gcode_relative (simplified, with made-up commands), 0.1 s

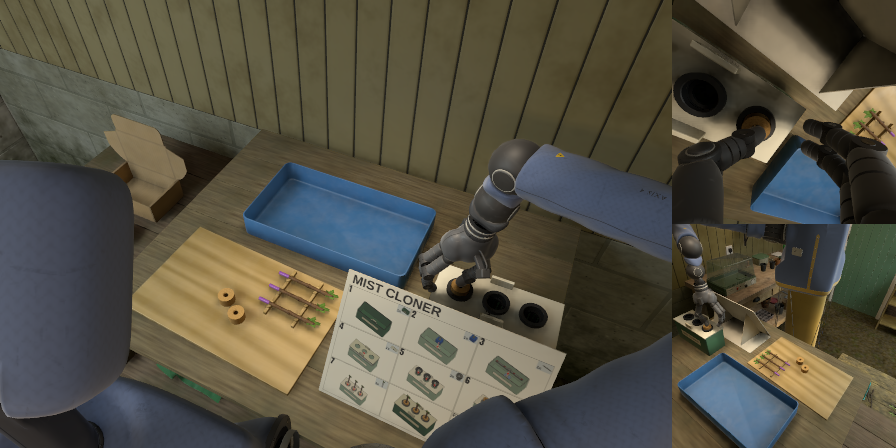R 642 -341 183, 5 18 -98, -27 95 16, 47, tips 0 -36 177, 15 34 178, -15 34 178. Base. Camera -39 -230 1068, 67 13 -74, 18 -98 -1

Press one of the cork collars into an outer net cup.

G91 G1 X-0.2 Y-0.1 Z1.5 A0.0 B0.0 C0.0 S52.4
